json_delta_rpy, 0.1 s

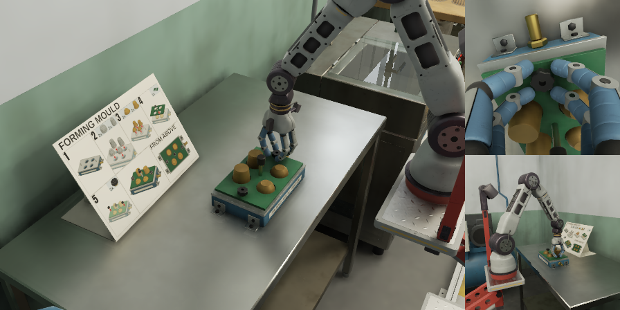R 711 117 80, 1 0 -100, -98 20 -1, 19, tips 19 -17 147, 18 17 146, -18 17 147, -18 -18 146. Base. Camera 189 1232 981, 42 -69 -60, -85 -52 0

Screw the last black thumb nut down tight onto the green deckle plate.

{"arm": {"position": {"x": 0.1, "y": 0.3, "z": 0.3}, "rotation": {"roll": 0.2, "pitch": 0.2, "yaw": 0.4}, "grip": 0.08, "thumb": {"thumb_x": 0.0, "thumb_y": 1.0, "thumb_z": 0.0}, "index": {"index_x": 0.0, "index_y": -2.0, "index_z": 0.0}, "middle": {"middle_x": 0.0, "middle_y": -1.0, "middle_z": 0.0}, "ring": {"ring_x": 0.0, "ring_y": 1.0, "ring_z": 0.0}}}
